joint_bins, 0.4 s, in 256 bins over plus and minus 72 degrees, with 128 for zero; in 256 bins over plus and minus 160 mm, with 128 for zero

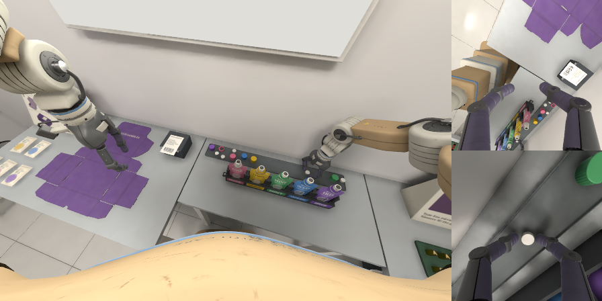R joints 73 35 -119 56 -49 8 -85, 424 -400 22, 0 1 -100, -92 -40 -1, 25, tips 0 -21 146, 0 21 146. L joints 121 45 -103 129 -83 23 12, 308 277 340, 0 0 -100, 95 32 0, 40, tips 0 29 146, 0 -28 146. Torso joints 626. Base. Head 0 55. Camera 89 0 684, 57 0 -82, 0 -100 0

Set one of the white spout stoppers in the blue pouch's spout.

128 128 128 128 128 128 128 5 128 132 128 128 125 128 128 128 128 128 128 128 128 81 128 128 128 128 128 128 128 128 128 128 128 128
